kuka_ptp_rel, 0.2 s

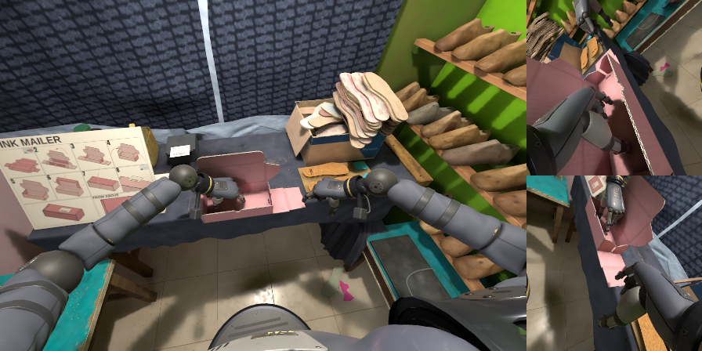R joints 10 64 -30 113 76 -45 -24, 438 -258 795, 4 8 -100, 64 76 8, 57, tips 15 -2 125, 15 96 126, 6 44 74, -10 40 66, -21 39 59. L joints 45 29 -62 89 70 -57 -44, 520 37 766, 15 1 -99, -7 100 -1, 58, tips 13 3 124, 14 -96 126, 6 -44 73, -10 -41 65, -21 -40 58. Torso joints 668. Base. Head -10 50. Camera 122 -14 1376, 64 -11 -76, -17 -98 0

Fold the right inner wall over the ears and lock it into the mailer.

R: PTP_REL {A1 -7.81, A2 1.80, A3 4.16, A4 -3.85, A5 16.05, A6 8.06, A7 -19.49}
R: GRIP(60.6)
L: PTP_REL {A1 0.00, A2 0.01, A3 -0.02, A4 0.09, A5 -0.08, A6 -0.01, A7 0.10}
L: GRIP(58.9)
